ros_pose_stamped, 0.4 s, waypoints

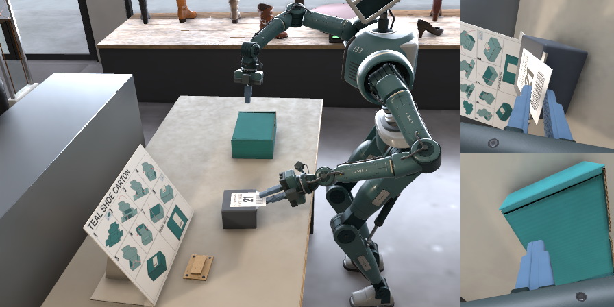R 535 -85 159, 9 19 -98, -97 23 -4, 0. L 456 491 82, 93 1 -37, -37 1 -93, 17. Base. Camera 398 1821 1060, 10 -85 -52, -99 -8 -7
right_pose: {position: {x: 0.5348, y: -0.0849, z: 0.1589}, orientation: {x: -0.619, y: 0.778, z: 0.048, w: 0.095}}
right_gripper: {position: 0.0000}
left_pose: {position: {x: 0.4563, y: 0.4909, z: 0.0821}, orientation: {x: -0.585, y: 0.585, z: -0.392, w: 0.403}}
left_gripper: {position: 0.0166}
base: {forward: 0.0000, left: 0.0000, turn_left: 0.000}

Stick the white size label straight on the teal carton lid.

right_pose: {position: {x: 0.5619, y: -0.1157, z: 0.1713}, orientation: {x: -0.621, y: 0.776, z: 0.048, w: 0.096}}
right_gripper: {position: 0.0003}
left_pose: {position: {x: 0.4570, y: 0.4910, z: 0.0897}, orientation: {x: -0.592, y: 0.583, z: -0.387, w: 0.399}}
left_gripper: {position: 0.0000}
base: {forward: 0.0003, left: 0.0001, turn_left: -0.001}
